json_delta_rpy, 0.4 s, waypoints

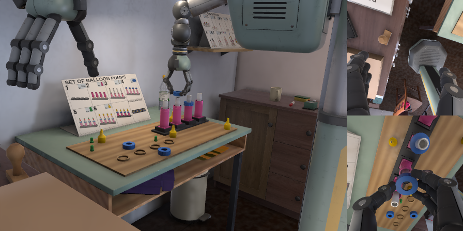R 483 -384 167, 0 0 -100, -97 -26 0, 36, tips 0 -25 145, 23 19 145, 0 29 147, -23 20 145. L 333 353 323, 0 0 -100, 0 -100 0, 126, tips 0 76 145, 23 -74 147, 0 -74 147, -23 -74 147. Base. Camera -74 724 398, 44 -86 -26, -88 -47 5

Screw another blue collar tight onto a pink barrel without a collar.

{"right": {"position": {"x": 1.0, "y": 2.0, "z": -1.5}, "rotation": {"roll": 0.3, "pitch": 0.0, "yaw": 0.4}, "grip": 0.18, "thumb": {"thumb_x": 0.0, "thumb_y": 10.3, "thumb_z": -2.7}, "index": {"index_x": 0.0, "index_y": -0.2, "index_z": -0.5}, "middle": {"middle_x": 0.0, "middle_y": -14.6, "middle_z": -3.2}, "ring": {"ring_x": 0.0, "ring_y": -1.9, "ring_z": -0.5}}, "left": {"position": {"x": 0.0, "y": 0.0, "z": -0.1}}, "base": {"forward": 0.0, "left": 0.1, "turn_left": 0.0}}
